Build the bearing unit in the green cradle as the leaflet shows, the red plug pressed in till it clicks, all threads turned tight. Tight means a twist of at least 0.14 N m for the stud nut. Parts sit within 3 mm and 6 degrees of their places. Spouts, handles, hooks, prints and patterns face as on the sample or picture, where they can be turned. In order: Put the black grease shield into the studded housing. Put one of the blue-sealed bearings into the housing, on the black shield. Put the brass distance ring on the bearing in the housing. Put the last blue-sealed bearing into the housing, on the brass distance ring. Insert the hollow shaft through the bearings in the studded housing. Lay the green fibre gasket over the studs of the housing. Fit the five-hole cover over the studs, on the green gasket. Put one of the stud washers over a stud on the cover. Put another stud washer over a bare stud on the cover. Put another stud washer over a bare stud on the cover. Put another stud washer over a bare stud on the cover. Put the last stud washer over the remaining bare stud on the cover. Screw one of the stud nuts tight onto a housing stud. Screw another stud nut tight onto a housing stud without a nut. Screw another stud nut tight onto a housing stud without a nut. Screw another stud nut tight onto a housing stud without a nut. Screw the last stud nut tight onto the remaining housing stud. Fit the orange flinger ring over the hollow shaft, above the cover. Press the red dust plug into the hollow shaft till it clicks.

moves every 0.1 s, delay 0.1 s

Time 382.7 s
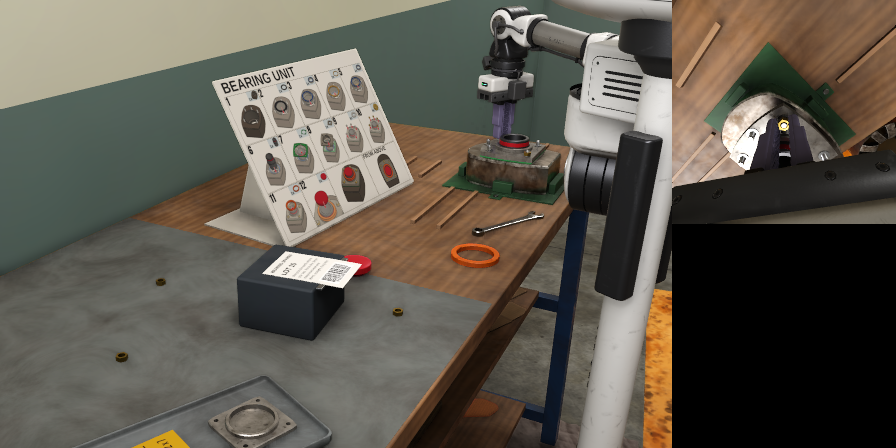C522 R584605634501600499591500541012e627557556

R500499500501555499500
R500499500500555500500
R500499500500555500500
R500499500500556500500e500499499
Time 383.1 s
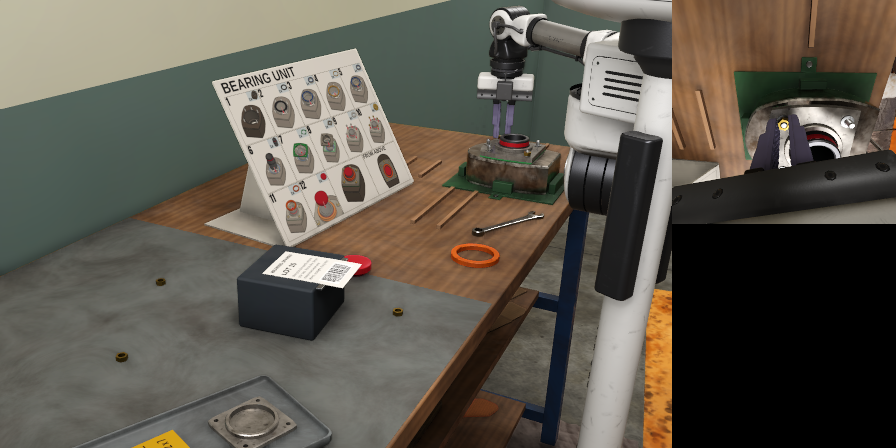C522 R584605634501600499591499458012e627555556

R500499500501556500500
R500500500501555500500
R500500500501555500500
R500500500500555500500
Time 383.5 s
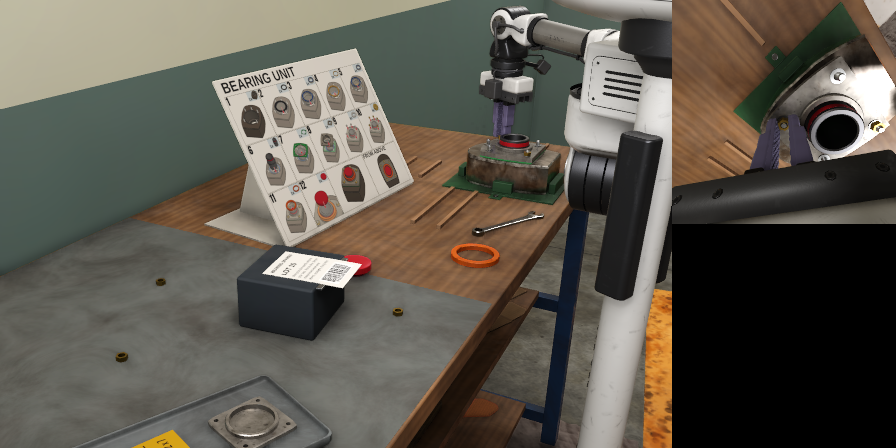C522 R584605634501600500545499411012e627554555

R500500500500552500503
R500500500500534500500
R500500500500515500500
hold
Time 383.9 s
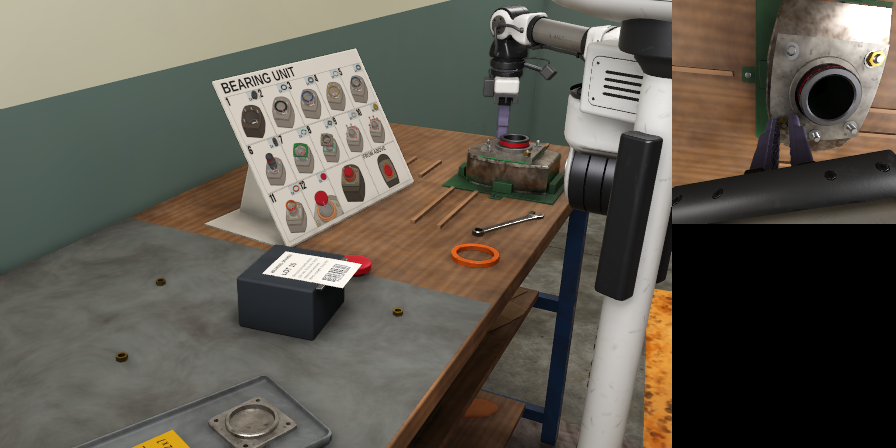C522 R584605634501600500480500402012e627553555

hold
hold
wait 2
R500498500500500500504
R500496500500496500500
